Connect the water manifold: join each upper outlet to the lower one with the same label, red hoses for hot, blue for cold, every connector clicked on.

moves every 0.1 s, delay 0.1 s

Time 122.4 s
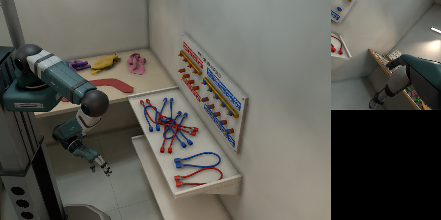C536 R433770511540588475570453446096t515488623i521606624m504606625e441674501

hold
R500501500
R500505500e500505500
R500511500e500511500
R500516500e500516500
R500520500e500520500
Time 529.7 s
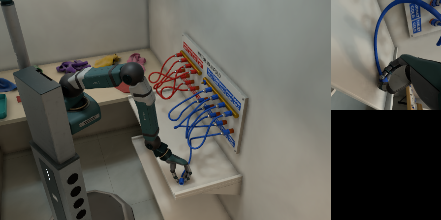C536 R521810536512588455599495516020t515530624i521565625m504565625e469678559

R501499501
hold
Rm500501500
R500500500t499500500
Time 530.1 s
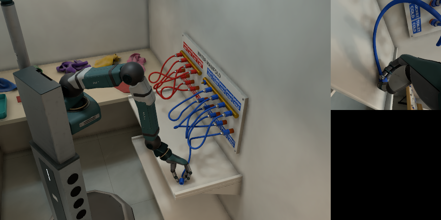C536 R522810536512588455599495516021t516529624i521565625m504564625e469678559

hold
Rt499507500i500497500m500492500
Rt499515500i500489500
Rt498518499m500492500
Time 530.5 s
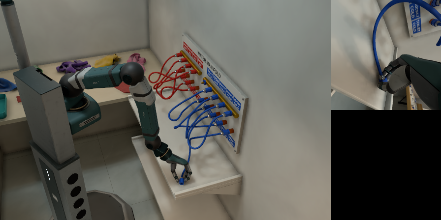C536 R522810536512588455599495516018t515530625i522564626m504563626e469678559

Rt498522496i500489499m500489498
R500501500500500500500t501528491i499486497m500484496
Rt502524492
Rt502518494i498486496
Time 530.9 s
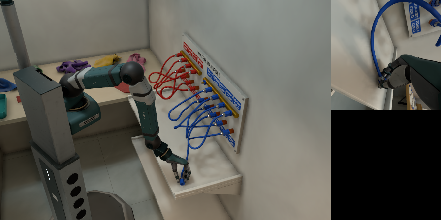C536 R522810536512588455599494516015t512532627i522562628m503562628e468677559

Rt503514495
R499502500500500500500
hold
hold
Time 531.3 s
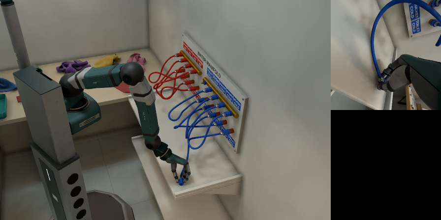C536 R522810536513588454599494516016t513527627i521558627m503557627e469678559

hold
R500491500
R500478500499499501500
R500462500497497501500t502511498
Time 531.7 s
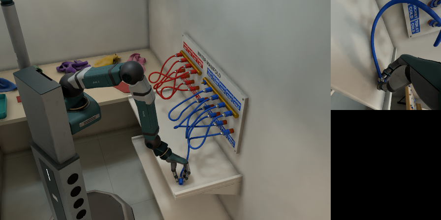C536 R522807536512588454599494516016t514527626i521558627m503556627e468676559

R500450499496495502500t503519495
R501443498493492504500t503528491
R501441498490489506500t503535487m501492496
R500443504488485508500t503540483
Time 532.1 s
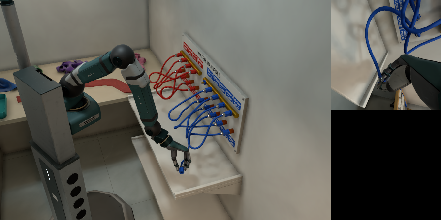C536 R522786535513584448597500525015t516527626i521558627m503556627e460660563

R497445511487482511500t502543480
R494452520488479512500t502542479i499486496
R491460526489478513500
R490465530490478514500
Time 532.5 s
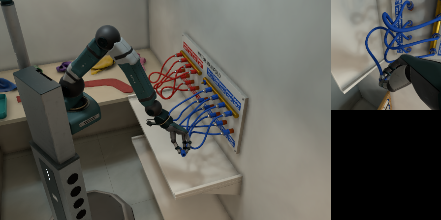C536 R520764541517576437585521548013t513536624i522566629m502563629e445643571

R489468531490477514500
R488469532491477513500
R488470532491476512500
R489470533491476512500
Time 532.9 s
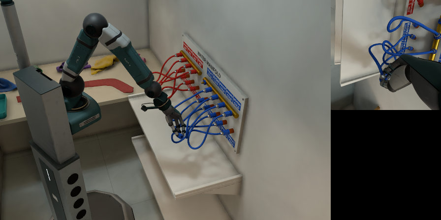C536 R516750554525571434559543568013t511538623i522567629m502565630e433634579

R491472534492476512500
R495474539493475511500
R499477544494475510500
R506483551495475508500
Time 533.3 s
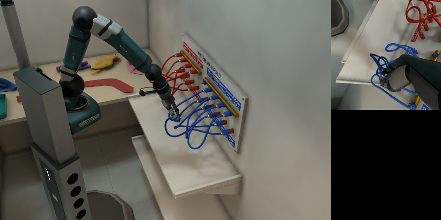C536 R513737571540568438520560578013t511538623i522567629m502565630e421628586

R512489556496476507500
R517493559496478506500
R518495560497480505500
R518495561497480505500
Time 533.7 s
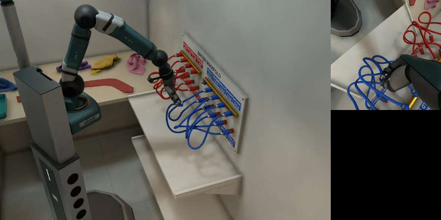C536 R518734591551568447492565576013t511538623i522567629m502565630e423629590

R518496560497481504500
R521496559497482504500
R524496555497484503500
R527498542498489502500
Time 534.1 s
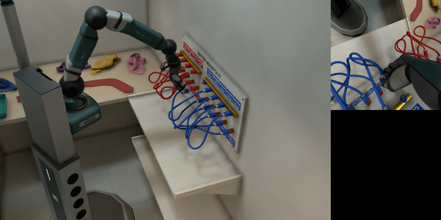C536 R528732618560570460466567566013t511538623i522567629m502565630e434635600

R527499528499494501500
R523499516
R517500509
R509500504
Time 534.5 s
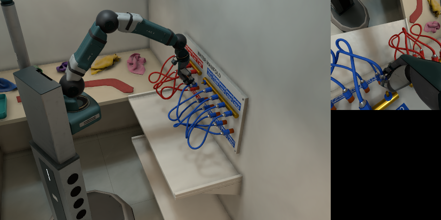C536 R537731626561570463462567564013t511538623i522567629m502565630e441639603

hold
hold
hold
hold
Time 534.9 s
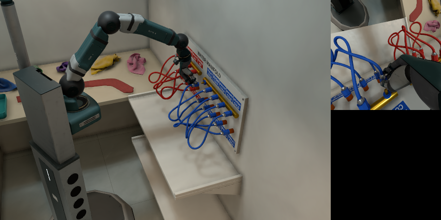C536 R539731627561570463462567564013t511538623i522567629m502565630e443641604

R502499499499497499500
R505497498498494499500
R507496498498493499500
R507497498498494499500
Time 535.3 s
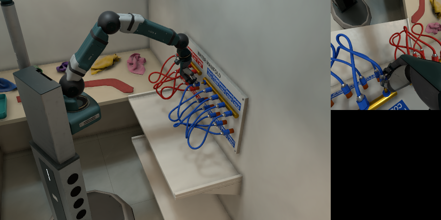C536 R540730627564569466459569560013t511538623i522567629m502565630e443641604

R508498500499496499500
R509498502
R510499503500499500500
R510500503499499501500
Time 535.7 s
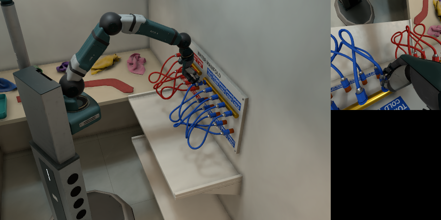C536 R544730627566568468457570558013t511538623i522567629m502565630e444642604

R511499503498497502500
R512500502497495504500t504496503
R514500503498495503500t506493504
R516500503498497502500t505490504m502483493
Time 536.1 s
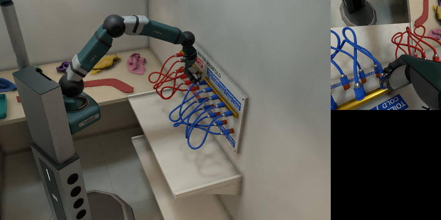C536 R546729628564570469451569553014t516536625i523566629m502563629e448645605

R514498499t503497501m502486494
Rt498503499
R511497498501500498500t495508497
Rt494509496
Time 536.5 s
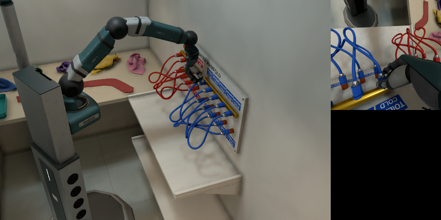C536 R547730629563571469447568551016t519531626i523565629m503559627e451648607

Rt492513494
R511498497t492516492
Rt492519491
Rt494521492
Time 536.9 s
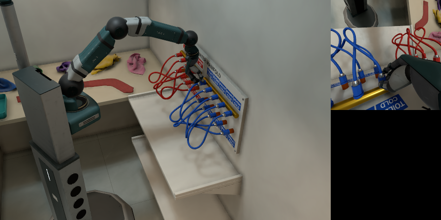C536 R547730629563571469447568551014t514534624i523566629m503560628e451648607

Rt495522493
R506499498502502496500
R500500497503504494500
R497500496503504495500
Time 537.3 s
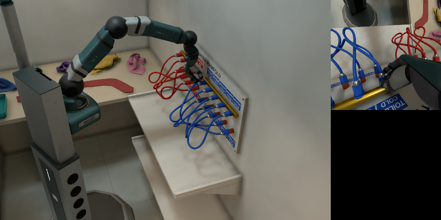C536 R547729629564570469450569553013t512536624i523567629m503562628e450648606

R496500496502503496500
R496499496501502498500
R497499497
hold
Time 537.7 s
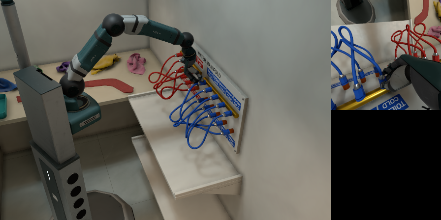C536 R546730628566568468455570556013t508535624i522564628m502562629e447644605

Rt514503500
Rt511503500i498487497m502489496
Rt503502500i499496499m501496499
R499498496t495502499i500503500m500503500
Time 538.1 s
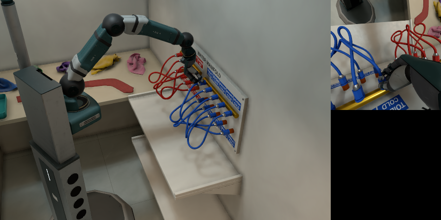C536 R546730629566568468455570556015t513531626i522563628m503560628e447644605

Rt495500499i500505500m499505500
R499499497500501500500t496497499i500505499m500506499
Rt502486499i499513497m501514498
Rt505481500i499518496m501517496
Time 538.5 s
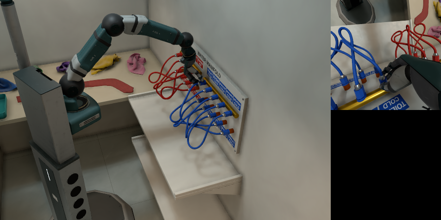C536 R545730628566568468455570556022t508530624i522568628m502567628e447644605

R500500500t506486500i499512498m502514497
Ri500504500m501505499
Rt502498500i500498500m501500500
Ri500497500m500498500
Rt501500500
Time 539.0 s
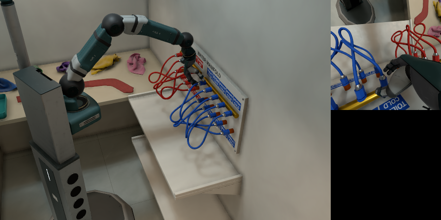C536 R545730628566568468455569556051t514514625i521580625m504581625e447644605

R498499500t501500500m500499500
R490493501500499499500
R478486502500498499500
R463479498501498497500
R451476494502498495500
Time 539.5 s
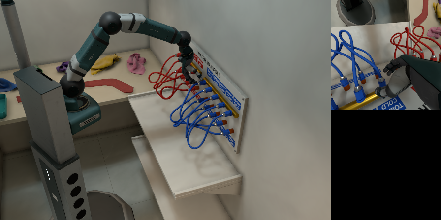C536 R541727628567568469455570556051t515514625i521579625m504580625e442640604

R444477488502499493500
R442479483503499492500
R443481481503500492500
R446483481503500493500
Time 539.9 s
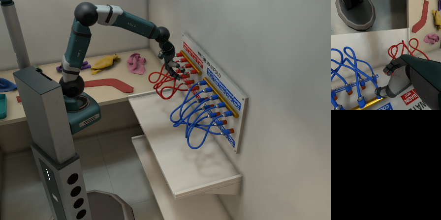C536 R519717624574561473461572557051t515514625i521579625m504580625e417628596

R456487485502500494500
R469490489502500496500
R484495494501500498500
hold
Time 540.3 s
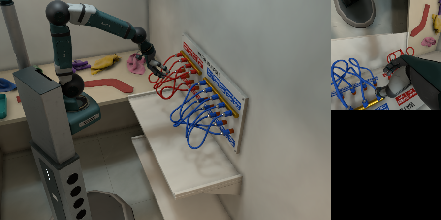C536 R501711617580555476468573560051t515514625i521579625m504580625e394624587

hold
R501500500
hold
hold
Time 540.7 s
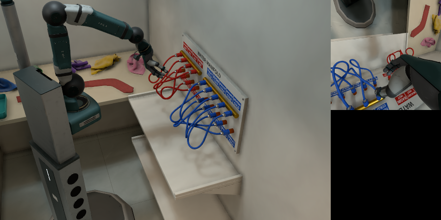C536 R499711617580554476469573560051t515514625i521579625m504580625e392624587

hold
hold
hold
hold
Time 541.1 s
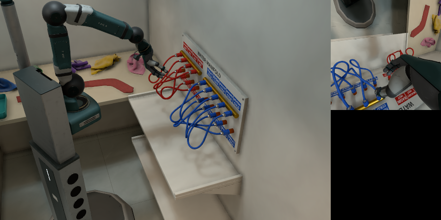C536 R499711617580554476469573560051t515514625i521579625m504580625e392624587

hold
hold
hold
hold
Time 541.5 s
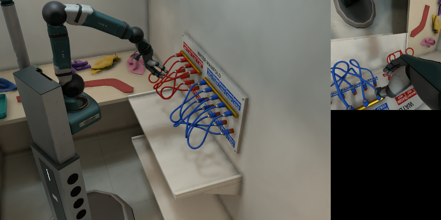C536 R499711617580554476469573560051t515514625i521579625m504580625e392624587

done
